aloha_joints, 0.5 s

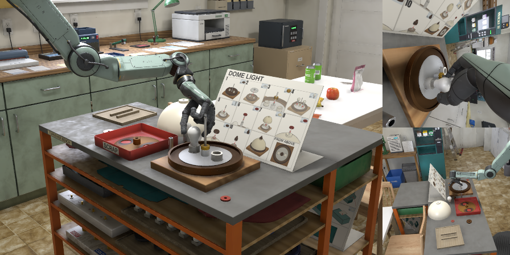R joints -7 27 61 -51 -90 40, 634 -106 119, -44 -43 -79, 71 -71 0, 35, tips 20 19 149, 19 93 150, 8 53 89, -13 48 79. Torso joints 836. Base. Camera 148 -1456 606, 32 90 -31, 94 -33 -1
[-0.124, 0.480, 1.068, -0.886, -1.576, 0.691, 0.30, 0.020, 0.019, 0.149, 0.019, 0.093, 0.150, 0.008, 0.053, 0.089, -0.013, 0.048, 0.079, 0.836, 0.000, 0.000, 0.000]

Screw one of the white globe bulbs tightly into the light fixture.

[-0.100, 0.220, 1.458, -0.780, -1.238, 0.212, 0.33, 0.020, 0.018, 0.149, 0.020, 0.095, 0.150, 0.008, 0.053, 0.089, -0.013, 0.048, 0.079, 0.836, 0.000, 0.000, 0.000]
